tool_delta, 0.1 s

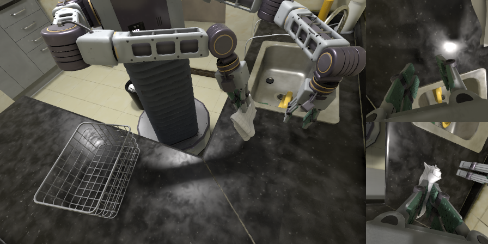R 133 486 430, 32 93 -17, 81 -36 -46, 8. L 324 559 409, -10 99 4, -90 -10 42, 50. Camera 1408, -11 78 61, 99 14 0

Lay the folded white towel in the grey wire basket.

R464481460500495513496 L500500500
